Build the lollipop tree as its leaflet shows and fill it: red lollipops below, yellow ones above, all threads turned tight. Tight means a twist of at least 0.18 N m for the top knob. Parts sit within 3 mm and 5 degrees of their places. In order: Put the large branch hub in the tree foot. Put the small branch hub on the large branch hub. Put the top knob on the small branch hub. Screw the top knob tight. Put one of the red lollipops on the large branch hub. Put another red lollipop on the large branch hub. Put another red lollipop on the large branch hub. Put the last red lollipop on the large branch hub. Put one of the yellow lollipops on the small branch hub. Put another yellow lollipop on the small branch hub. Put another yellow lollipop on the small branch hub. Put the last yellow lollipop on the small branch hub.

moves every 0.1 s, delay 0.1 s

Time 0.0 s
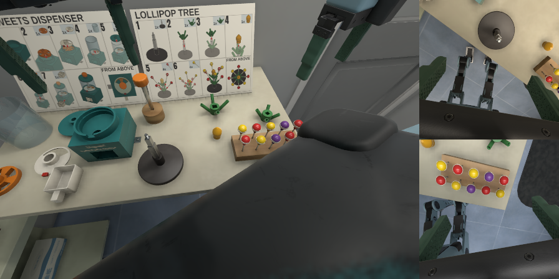C555 R552547328499600500585500553110e621510299 L455534303500600500584500554110e407492244

hold
B498502502
B494508509
B488516518
B483523526
B478527531
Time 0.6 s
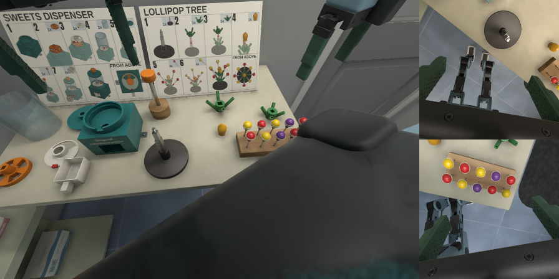C555 R552547328499600500585500553110e621510298 L455535303500600499584500554110e407492244

B475530535
B475531536
B476530535
B478527531
B483522525
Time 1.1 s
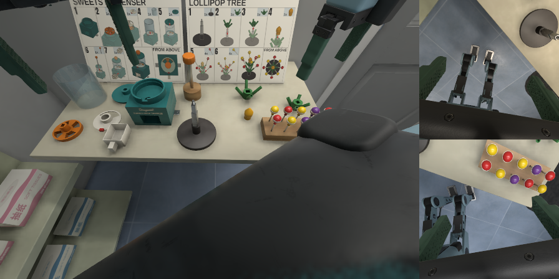C555 R552546328500600501585500553110e621510299 L455534304500600500584500554110e408492245

B488516518
B494508510
hold
hold
hold
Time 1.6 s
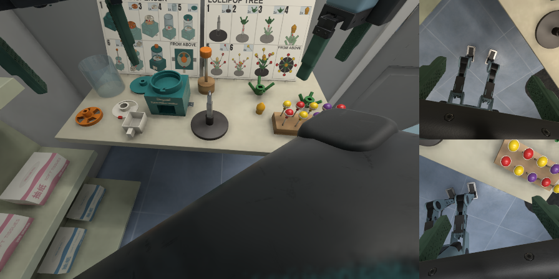C555 R552547328500600500585500553110e621510299 L455535303500600500584500554110e407492244

hold
hold
hold
hold
hold
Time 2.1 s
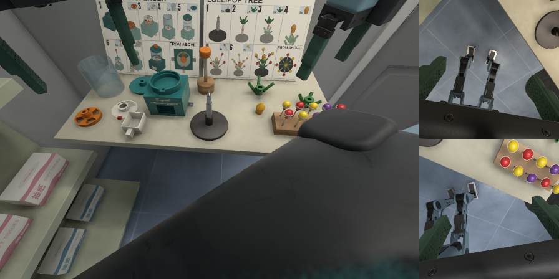C555 R552547328499600500585500553110e621510299 L455534303500600500584500554110e407492244

hold
R500500500
R502500502500501501500
R503500503e504504498
R504500504501502502500e503503497
R504500505501502502500e504505497
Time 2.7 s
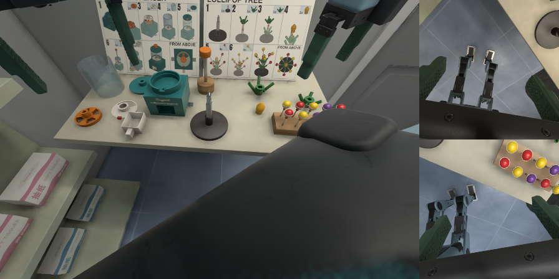C555 R553547329498600501586502552110e622511298 L455535303500600500584500554110e407492244

R505501507501502503500e504508498
R506501508500502503500e505509498
R507501508500503503500e505510498
R507502509501503503500e505511498
R506502510501503504500e505513499
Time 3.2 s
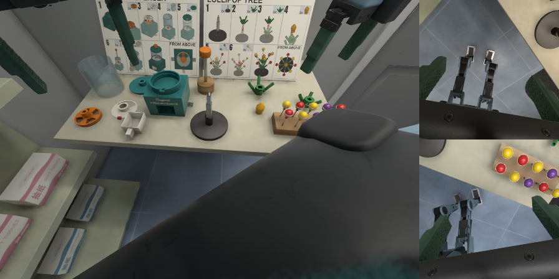C555 R556547333492600502588506548110e625517297 L455534303500600500584500554110e407492244

R506503510501503504500e505513499
R506504511501503504500
R506504512501502504500e504516501
R505505513501502504500e502516503
R503506513500501504500e501515504
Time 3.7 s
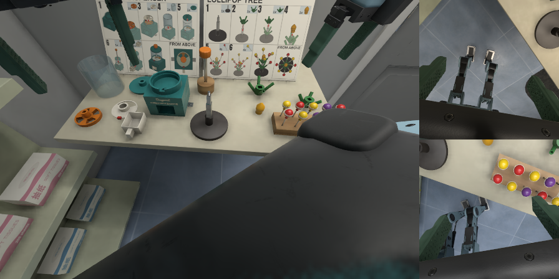C555 R559549340484599504589512544110e627525297 L455535303500600500584500554110e407492244

R501506513500501504500e501517505
R500505513501501504500e499517507
R499505514501500504500e498514507
R497505514501499503500e497514509
R495505514502499502500e495513511
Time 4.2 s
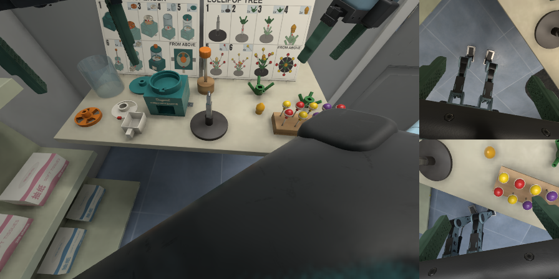C555 R559552347477597505588519544110e626533301 L455534303500600500584500554110e407492244

R494504515502499502500e495510512
R494503515502499501500e493508512
R493501514502499500500
R492502513502498500500
R491500513503498500500e492503511
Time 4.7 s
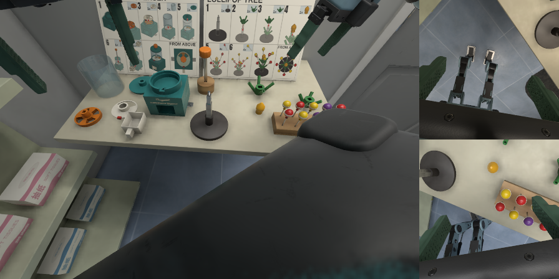C555 R555554355475597508586518547110e622537308 L455534303500600500584500554110e407492244

R491499513503498499500e491499511 Le501498500
R492497513503498498500e491497512
R492496513504498498500e490496511 Le501499500
R492496512504498497500e491494509 Le501499498
R494495511503499497500e492494508 Le499503500
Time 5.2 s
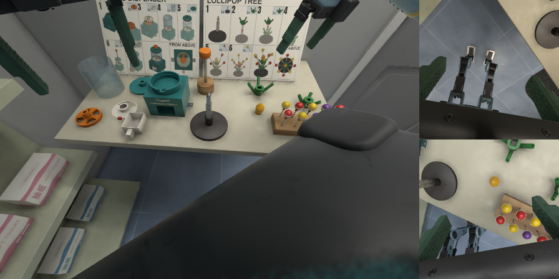C555 R551553361478597513585512551110e617536313 L455535304500600500584500554110e408492244

R495493510503499498500e491494508
R495494509503499497500e493494506
R496495509504499497500e493493504
R497494508504500498500e496493502
R498495506503500498500e496495503
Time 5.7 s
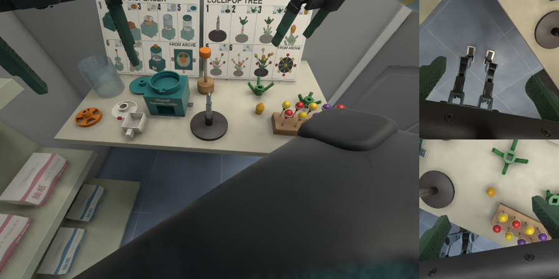C555 R549549366483597519585505553110e614533317 L455535304500600500584500554110e407492244

R499494505502500498500e496493502
R499496505502500498500
R499496504
R499498502501500499500
hold
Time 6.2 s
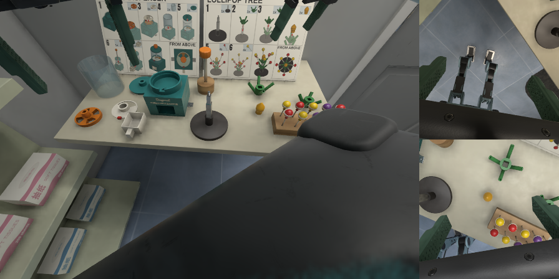C555 R548547369486597522585501553110e612530318 L455535304500600500584500554110e407492244

hold
hold
R502512506501498500495 L496508491
R503526512502496501488 L491517482
R503537516503495502500 L486524474
R504542518504494503492 L484527469
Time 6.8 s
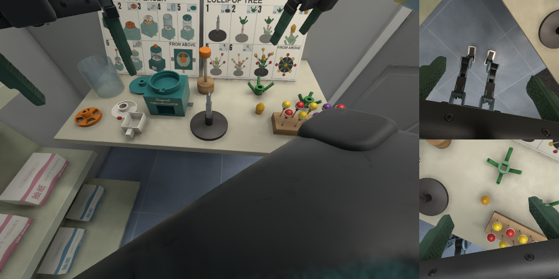C555 R549554372484596523583500556098e614534316 L452539298500600500584500554110e400494240

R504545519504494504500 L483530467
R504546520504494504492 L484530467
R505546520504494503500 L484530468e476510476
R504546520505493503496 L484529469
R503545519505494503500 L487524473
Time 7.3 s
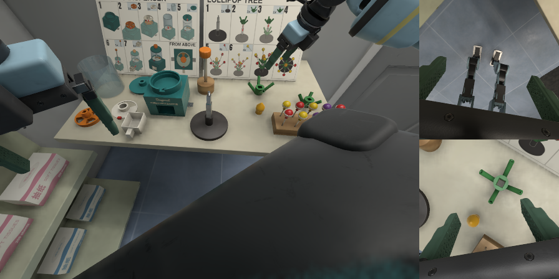C555 R551579382476593527575500566078e618539312 L443555281500600500584500554110e386500227

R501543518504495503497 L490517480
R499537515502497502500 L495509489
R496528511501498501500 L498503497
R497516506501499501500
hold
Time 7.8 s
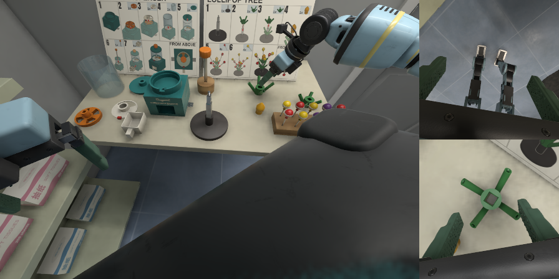C555 R551598390471591529570499571075e616542314 L440562273500600500584500554110e382503223

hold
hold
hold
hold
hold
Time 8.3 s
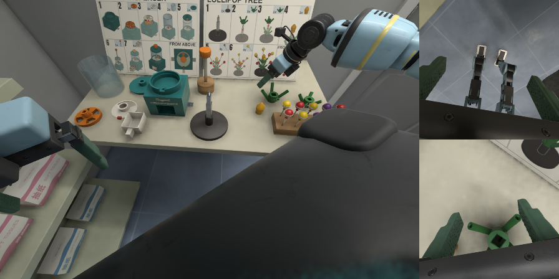C555 R551599390470591530570499571075e617542314 L440562273500600500584500554110e382503223

hold
R500493499500506500500
R501487498500511500500
R502487497500515500500
R503492496500518500500
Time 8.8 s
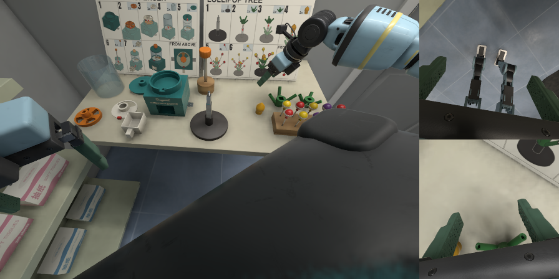C555 R551595389474591533578499563075e617541313 L440562274500600500584500554110e382503223

R503496496500519500500
R503499496499519499500
R503500496499519499500
R503500496500518500500
R503501496500518500500
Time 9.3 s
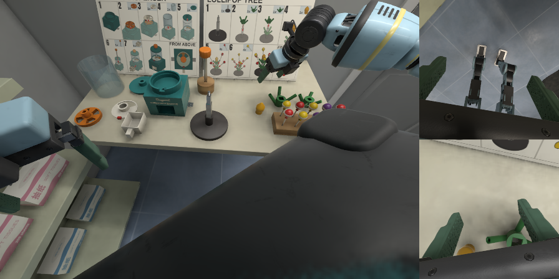C555 R553593387487591540595499532075e617541313 L440562273500600500584500554110e382503223

R503501495500519500500
R503500495500519500500
R503500495500519500500
R503500495500519500500
R502500495500519499500
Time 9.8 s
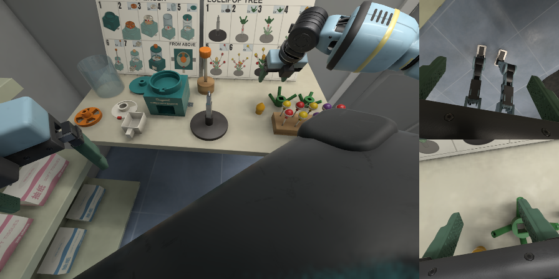C555 R554594384501591542600500498075e616541315 L440562274500600500584500554110e382503223

R502500495500518499500
R502500494500518500500
R504500494500519500500
R503500494499519500500
R502501494499518500500e493496507
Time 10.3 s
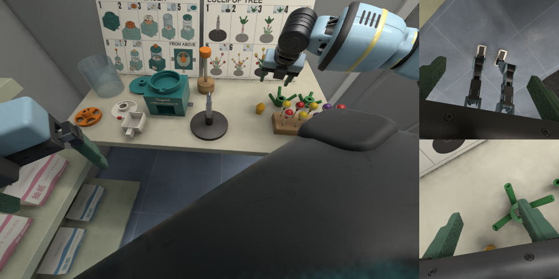C555 R556594381516591539593500463075e612542319 L440562274500600500584500554110e382503223

R503502494500518500500
R503503494500518499500
R502507494500517499500
R501512495500514500500
R501514496500511500500
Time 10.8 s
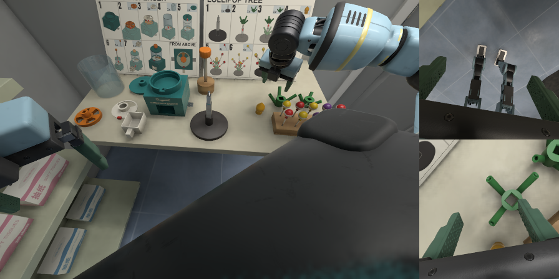C555 R557596378528591532576500435075e608541322 L440562273500600500584500554110e382503223

R502510498500507500500
hold
hold
hold
R506495494
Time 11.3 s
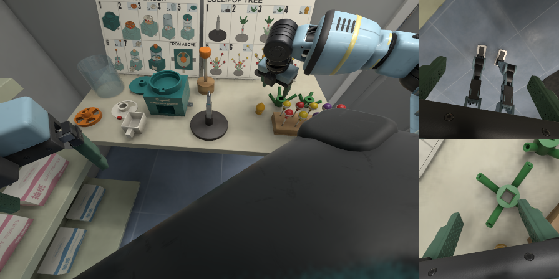C555 R558599377530591530571500429075e607542323 L440562273500600500584500554110e382503223

R512492488
R514497487500501500500
R512505489
R507506493
R502503497
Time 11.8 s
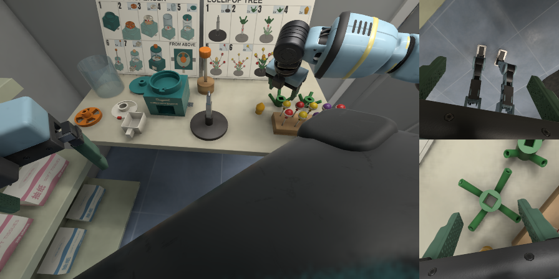C555 R563599372530591529570500429075e613542318 L440562273500600500584500554110e382503223

hold
hold
R503513505500500500482
R507525509500500500475
R508528510
R507522508
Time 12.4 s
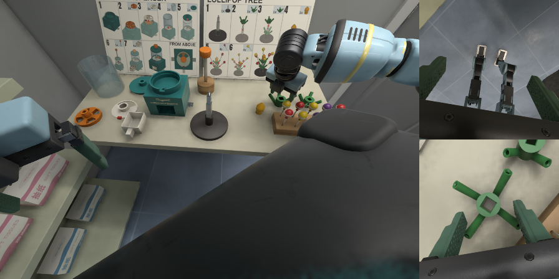C555 R565606374531591529570499429050e613543318 L440562273500600500584500554110e382503223

R504513504
hold
hold
R500500500500500501481
hold
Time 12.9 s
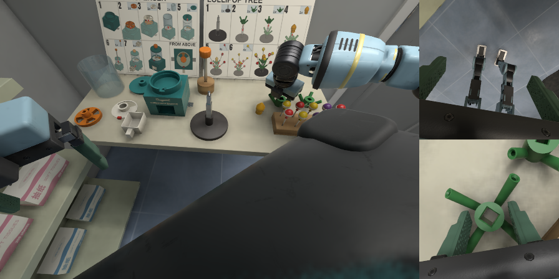C555 R567611376530591529570500429049e613544318 L440562273500600500584500554110e382503223

R500500500500500500500
hold
hold
hold
R499485500
R497469499
